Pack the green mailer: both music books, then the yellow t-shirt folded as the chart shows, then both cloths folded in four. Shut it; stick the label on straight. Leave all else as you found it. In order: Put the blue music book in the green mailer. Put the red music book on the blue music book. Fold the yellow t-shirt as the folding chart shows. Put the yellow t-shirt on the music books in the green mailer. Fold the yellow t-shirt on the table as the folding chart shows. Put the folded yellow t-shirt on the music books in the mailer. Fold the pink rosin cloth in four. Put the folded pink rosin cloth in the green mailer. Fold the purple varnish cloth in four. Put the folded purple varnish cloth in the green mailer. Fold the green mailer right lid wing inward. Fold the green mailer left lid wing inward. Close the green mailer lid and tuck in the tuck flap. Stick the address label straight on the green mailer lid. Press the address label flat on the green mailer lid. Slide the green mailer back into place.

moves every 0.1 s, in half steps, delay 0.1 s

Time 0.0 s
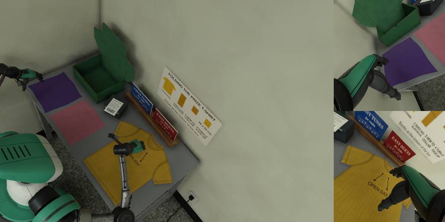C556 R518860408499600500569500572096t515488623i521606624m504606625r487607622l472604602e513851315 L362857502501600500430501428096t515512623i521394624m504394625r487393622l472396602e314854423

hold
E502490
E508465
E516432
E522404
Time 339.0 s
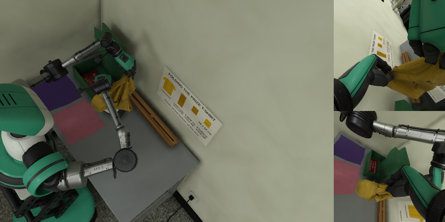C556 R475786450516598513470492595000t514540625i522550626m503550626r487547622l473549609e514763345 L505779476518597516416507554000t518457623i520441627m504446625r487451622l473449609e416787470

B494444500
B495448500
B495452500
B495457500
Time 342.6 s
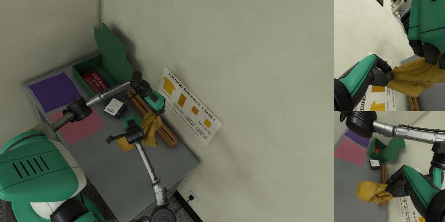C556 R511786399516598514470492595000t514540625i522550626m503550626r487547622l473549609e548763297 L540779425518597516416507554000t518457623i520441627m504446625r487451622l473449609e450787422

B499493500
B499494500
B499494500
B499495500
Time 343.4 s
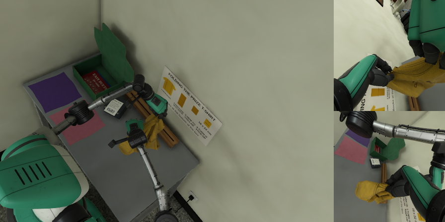C556 R513786396516598514470492595000t514540625i522550626m503550626r487547622l473549609e550763294 L543779421518597516416507553000t518457623i520441627m504446625r487451622l473449609e452787419

hold
hold
hold
hold
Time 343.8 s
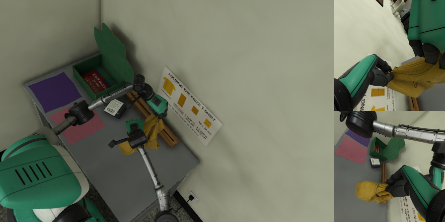C556 R513786396516598513470492595000t514540625i522550626m503550626r487547622l473549609e550763294 L542779421518597516416507553000t518457623i520441627m504446625r487451622l473449609e452787419

hold
hold
hold
hold
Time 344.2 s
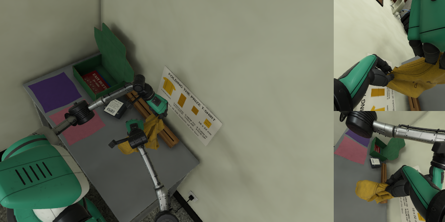C556 R513786396516598513470492595000t514540625i522550626m503550626r487547622l473549609e550763294 L543779421518597516416507553000t518457623i520441627m504446625r487451622l473449609e452787419

hold
hold
hold
hold
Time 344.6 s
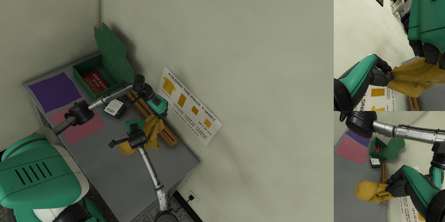C556 R513786396516598513470492595000t514540625i522550626m503550626r487547622l473549609e550763294 L543779421518597516416507553000t518457623i520441627m504446625r487451622l473449609e452787419

hold
hold
hold
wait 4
R503506487499500502500 L503506487
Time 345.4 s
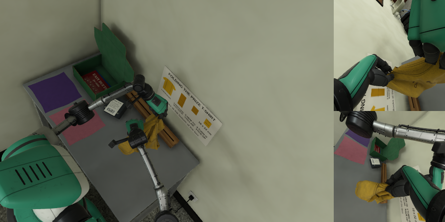C556 R513786396516598513470492595000t514540625i522550626m503550626r487547622l473549609e550763294 L543779421518597516416507553000t518457623i520441627m504446625r487451622l473449609e452787419

R506512474 L506512474499500502500
R511518459497498503500 L509520458497500503500
R513520451496498505500 L512522449497500503500
R514526444495498506500 L515528442497500503500
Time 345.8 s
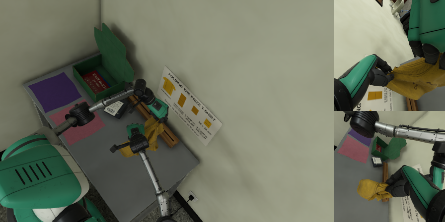C556 R515789388514598512470493595000t514540625i522550626m503549626r487547622l473549609e552766287 L544783414517597515416506553000t518457623i520441627m504446625r487451622l473449609e453790417

R515530439493498505500 L515532439497500503500
R515534439493496505500 L514534441497500503500e508518491
R514536444493498505500 L514536444497500503500e500510497
R512538452495498506500 L512540452497500503500e498512499
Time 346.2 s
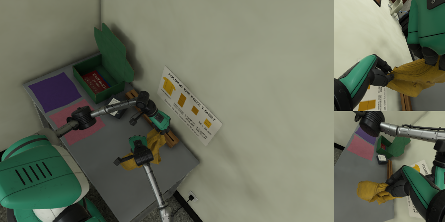C556 R519796376510599508468495595000t514540625i522550626m503549626r487547622l473549609e554772275 L548790402514598514415505553000t518457623i520441627m504446625r487451622l473449609e455793415

R508540462 L508542462496500502500t499486495i500514495m500504498e498520496
R505544475496498502500 L505546475t499488495i500513495
R501546490 L501550490
R496556505 L493558505e486542498
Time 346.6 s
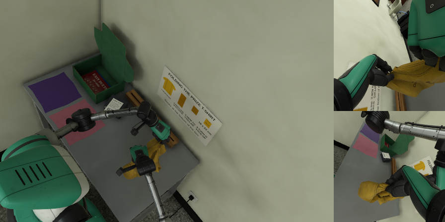C556 R520805370508599506467497594000t514540625i522550626m503549626r487547622l473549609e554776268 L549800396513598512415505553000t518457623i521441627m504446625r487451622l473449609e454798415

R488564514 L487564515e477548502
R483568520e503518515 L482566521
R479570524e502518525 L476568525
R474568530 L471566531
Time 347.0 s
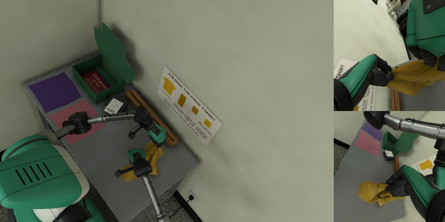C556 R517819374508599506467497594000t514540625i522550626m503550626r487546622l473549609e554780271 L546813400514598512415505553000t518457623i521441626m504446625r487451622l473449609e447808416

R469570537 L466570537
R462570544 L462568544
R457570550 L457568550
R455568553 L455566553
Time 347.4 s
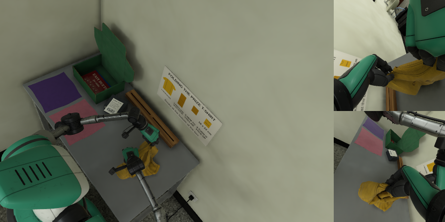C556 R508836384508600506467497594000t514540625i522550626m503550626r487546622l473549609e554786283 L537830410514598512415505553000t518457623i521441626m504446625r487451622l473449609e436816418

R453568555 L453568555
R455568553e483532569 L453568552
R457568550498500499500e480532567 L456568549498502499500
R457570550497500497500e473534569 L456570549497502495500
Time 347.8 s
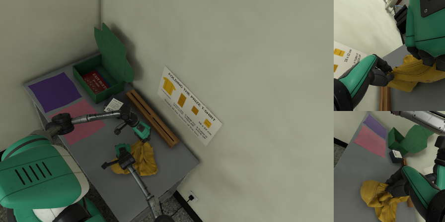C556 R500848393508600505467498594000t514540625i522550626m503550626r487546622l473549609e550793297 L529842420514598511416506553000t518457623i521441626m504446625r487451622l473449609e424821419

R459572552495502496500e467536569 L454570550494502492500
R457568553494502498500e462532570 L453566552492502488500
R456564552493502496500e457532569 L453564552492502488500
R456554552493500496500e453526568 L456558552493502489500
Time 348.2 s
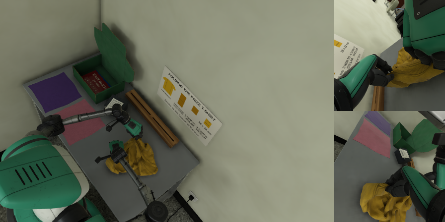C556 R491863404510599500468504595000t514540625i522550626m503550626r487546622l473549609e542800312 L520856430522597506417515554000t518457623i521441626m504446625r487451622l473449609e412825418

R457548553494500498500e449522567 L456554552495502493500
R455542556494502498500 L453548552497502495500
R452538559493502496500 L449546557498502496500
R450534562493502496500e423532560 L448542558498500496500
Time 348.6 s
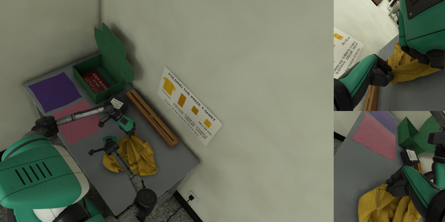C556 R482872415512599494469510594000t514541625i522550626m503550626r487546622l473549609e530804326 L510867441527596503419521555000t518457623i521441626m504446625r487451622l473449609e406827416

R451532561493502496500e413544552 L448540558497500497500
R453530555493502496500e413540544 L453536555497500497500
R458524549494500498500e417520542 L460530547498500496500
R469518539497500497500 L469524537
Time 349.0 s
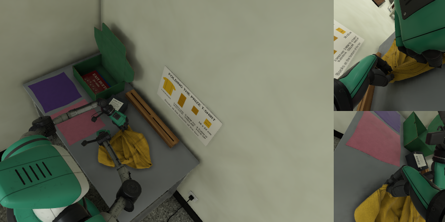C556 R472879426514598488469516594000t514541625i522550626m503550626r487546622l473549609e512811336 L500874452530595501420524554000t518457623i521441626m504446625r487451622l473449609e403828416

R478510529497500497500 L478516526
R488506514 L488508514500502500500
hold
hold
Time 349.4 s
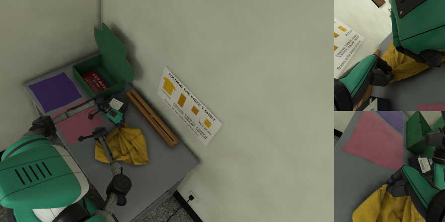C556 R469880430515598486470518594000t514541625i522550626m503550626r487546622l473549609e505811339 L497877456531595501420525555000t518457623i521441626m504446625r487451622l473449609e404827416

hold
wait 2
Rt505532484i497482491m502490494r500501500l500501500 Lt499490496i500512496m501503498r500499500l500499500
Rt503518492i498494497m501498497r500506500l499505500 Lt498497498i500508497m501500499r500495500l499496500
Rt502501499i499504499m500506499r500510500l499507500 Lt497505501i500502499m500497500r500493500l500495500
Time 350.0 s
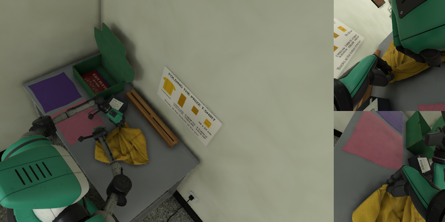C556 R469880430515598486469518594000t514541624i522551626m505550626r487547622l473550609e505811339 L497877456530595501420525555000t518457623i521441626m504446625r487451622l473448609e404827416

Rt501494500i500510501m499508499r501507499l499510500 Lt497508501i499500499m500496500r500493500l500493500
Rt501492500i499507499m500507499r500508500l500506500 Lt497507501r500494500l500494500
Rt501492501m500505500l501505500 Lt498506501l500495500
Rt500497500i500500499m500501500 Lt500502501
